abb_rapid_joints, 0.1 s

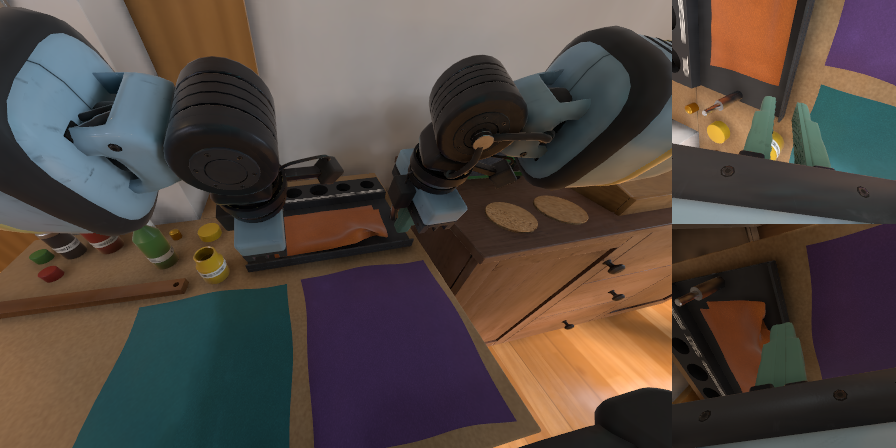R joints 148 47 -95 120 -89 87 -17, 508 -187 100, 28 0 -96, -96 -1 -28, 0. L joints 146 20 -90 111 86 -90 1, 507 30 111, 38 1 -93, -93 1 -38, 18. Torso joints 223. Base. Head -11 43. Camera 251 -16 366, 72 -15 -68, -20 -98 0
T_ROB_R: MoveAbsJ [148.2,46.5,-95.0,120.0,-88.6,86.6,-17.2], vmax, fine, tool0;
T_ROB_R: g_MoveTo 0.0;
T_ROB_L: MoveAbsJ [146.0,19.6,-90.5,110.6,85.8,-90.2,0.7], vmax, fine, tool0;
T_ROB_L: g_MoveTo 17.8;
Set_torso [222.5];
Set_base [0.0,0.0,0.0];
Set_head [-11.5,42.8];

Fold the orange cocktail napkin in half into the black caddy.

T_ROB_R: MoveAbsJ [148.1,45.2,-95.3,118.3,-88.3,87.3,-17.9], vmax, fine, tool0;
T_ROB_L: MoveAbsJ [145.9,19.6,-90.5,110.6,85.7,-90.2,0.6], vmax, fine, tool0;
